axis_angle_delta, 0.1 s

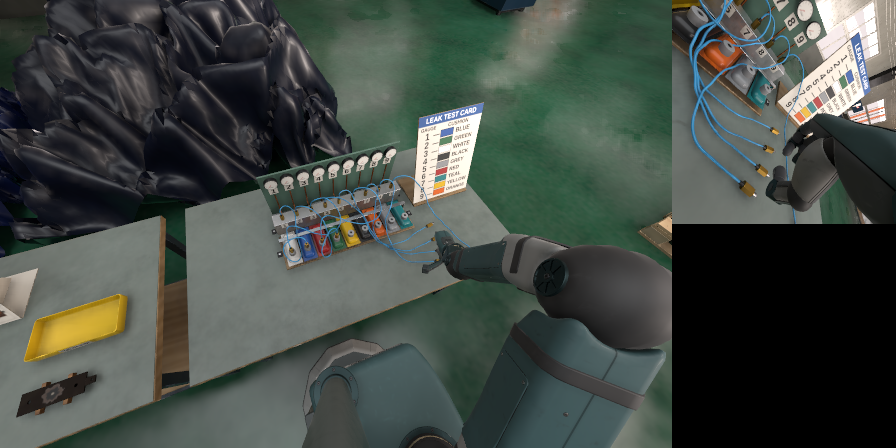R 425 415 898, 30 -4 -95, 37 92 8, 10, tips 18 29 106, 18 65 108, 6 43 75. Base. Head 70 60. Camera -38 236 1643, 17 47 -87, 94 -34 0

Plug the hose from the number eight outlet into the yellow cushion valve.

position: 3.6 -1.7 -3.1; rotation: -0.83 -0.27 0.48 9.4; gripper: 1.0; thumb: 0.0 0.0 0.0; index: 0.0 0.0 0.0; middle: 0.0 0.0 0.0
base: 0.0 0.0 0.0
